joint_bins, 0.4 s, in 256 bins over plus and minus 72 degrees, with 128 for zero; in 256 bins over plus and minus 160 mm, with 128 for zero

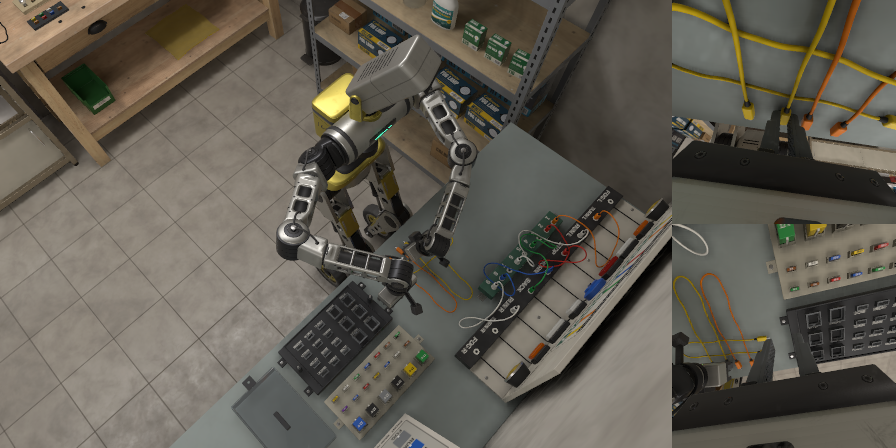R joints 120 56 -120 91 -74 85 30, 470 -330 1027, 0 0 -100, 0 -100 0, 28. L joints 81 -15 -105 52 -63 90 58, 348 -113 869, -50 6 -87, -11 -99 0, 12. Torso joints 418. Base. Camera 726 -736 2469, -34 29 -89, 71 70 -5

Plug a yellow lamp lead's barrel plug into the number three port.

128 128 128 128 128 128 128 64 130 129 128 131 128 127 130 0 128 128 128 128
